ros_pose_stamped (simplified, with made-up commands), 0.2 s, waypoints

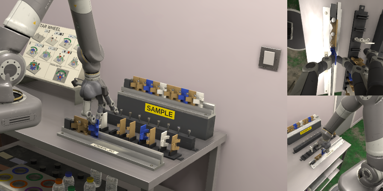R 491 69 111, 15 3 -99, 96 23 16, 0, tips 0 -10 175, 30 95 176, 0 10 178, -30 101 175. Base. Camera -623 -1369 775, 66 69 -29, 74 -67 8
pose: {position: {x: 0.4909, y: 0.0690, z: 0.1109}, orientation: {x: 0.617, y: 0.783, z: 0.060, w: 0.050}}
gripper: {position: 0.0000}
thumb: {thumb_x: 0.0000, thumb_y: -0.0102, thumb_z: 0.1751}
index: {index_x: 0.0303, index_y: 0.0951, index_z: 0.1760}
middle: {middle_x: 0.0000, middle_y: 0.0102, middle_z: 0.1775}
ring: {ring_x: -0.0303, ring_y: 0.1010, ring_z: 0.1745}
base: {forward: 0.0000, left: 0.0000, turn_left: 0.000}

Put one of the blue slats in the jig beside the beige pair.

pose: {position: {x: 0.4909, y: 0.0691, z: 0.1018}, orientation: {x: 0.617, y: 0.783, z: 0.061, w: 0.051}}
thumb: {thumb_x: 0.0000, thumb_y: 0.0117, thumb_z: 0.1638}
index: {index_x: 0.0303, index_y: 0.0955, index_z: 0.1757}
middle: {middle_x: 0.0000, middle_y: -0.0245, middle_z: 0.1568}
ring: {ring_x: -0.0303, ring_y: 0.1075, ring_z: 0.1700}
